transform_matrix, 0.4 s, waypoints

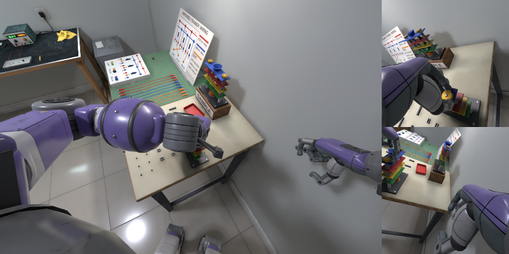R 327 -248 202, -7 16 -98, 91 42 0, 30, tips 16 16 107, 16 78 108, 6 44 74, -10 40 66. L 345 57 167, 0 1 -100, -99 11 0, 16, tips 16 -30 124, 24 -61 125, 6 -62 125, -10 -40 63. Base. Camera 93 19 605, 56 16 -82, 27 -96 0
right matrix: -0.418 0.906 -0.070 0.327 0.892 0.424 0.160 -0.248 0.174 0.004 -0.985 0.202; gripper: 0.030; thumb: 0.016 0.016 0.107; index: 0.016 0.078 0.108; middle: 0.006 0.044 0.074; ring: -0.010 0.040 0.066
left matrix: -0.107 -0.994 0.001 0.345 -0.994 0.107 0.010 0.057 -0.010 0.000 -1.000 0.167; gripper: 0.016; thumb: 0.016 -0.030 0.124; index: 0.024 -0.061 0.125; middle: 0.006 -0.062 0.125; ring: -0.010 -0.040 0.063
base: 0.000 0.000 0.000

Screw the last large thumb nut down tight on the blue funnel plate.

right matrix: -0.418 0.906 -0.071 0.327 0.892 0.424 0.159 -0.247 0.174 0.004 -0.985 0.202; thumb: 0.015 0.016 0.107
left matrix: -0.553 -0.833 -0.001 0.346 -0.833 0.553 0.001 0.058 0.000 0.001 -1.000 0.166; gripper: 0.000; thumb: 0.017 -0.056 0.114; index: 0.022 -0.048 0.120; middle: 0.005 -0.049 0.119; ring: -0.010 -0.041 0.059
